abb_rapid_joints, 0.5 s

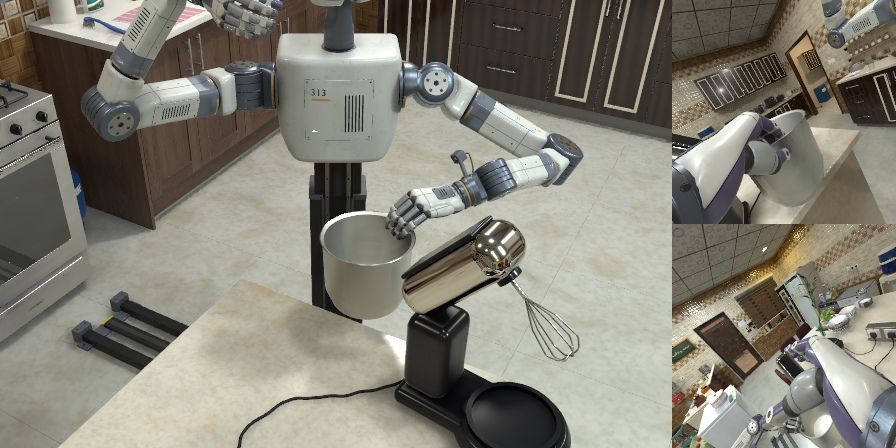R joints 96 50 -21 119 -86 77 -77, 374 -122 633, 7 96 -28, 99 -3 15, 96, tips 15 -12 123, 21 106 124, 4 106 125, -13 107 122, -28 104 102. L joints 31 61 -29 121 112 -44 -31, 454 122 201, 8 -60 -79, -39 72 -58, 0, tips 18 -53 120, 20 -68 125, 4 -59 124, -12 -59 121, -27 -68 109. Torso joints 808. Base. Camera 1720 -14 1082, -82 0 -57, 0 100 0
T_ROB_R: MoveAbsJ [95.5,50.1,-21.2,118.5,-86.1,76.9,-77.1], vmax, fine, tool0;
T_ROB_R: g_MoveTo 96.0;
T_ROB_R: Set_thumb [14.9,-12.0,123.1];
T_ROB_R: Set_index [21.1,105.6,124.2];
T_ROB_R: Set_middle [3.9,106.3,125.3];
T_ROB_R: Set_ring [-12.6,106.7,121.6];
T_ROB_R: Set_little [-28.2,104.3,102.2];
T_ROB_L: MoveAbsJ [30.6,60.6,-28.9,121.4,112.3,-43.8,-31.0], vmax, fine, tool0;
T_ROB_L: g_MoveTo 0.0;
T_ROB_L: Set_thumb [18.5,-52.7,120.2];
T_ROB_L: Set_index [20.5,-67.6,124.7];
T_ROB_L: Set_middle [4.3,-59.4,124.3];
T_ROB_L: Set_ring [-12.4,-58.8,120.7];
T_ROB_L: Set_little [-26.8,-68.2,109.5];
Set_torso [808.5];
Set_base [0.0,0.0,0.0];

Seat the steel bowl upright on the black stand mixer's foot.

T_ROB_L: MoveAbsJ [0.2,75.3,-0.2,114.4,141.4,-53.1,-59.0], vmax, fine, tool0;
T_ROB_L: Set_thumb [10.5,-74.8,105.2];
T_ROB_L: Set_index [20.2,-47.9,118.2];
T_ROB_L: Set_middle [4.8,-50.5,119.4];
T_ROB_L: Set_ring [-12.4,-59.2,120.7];
T_ROB_L: Set_little [-26.4,-66.2,109.4];
Set_base [0.0,0.1,0.0];
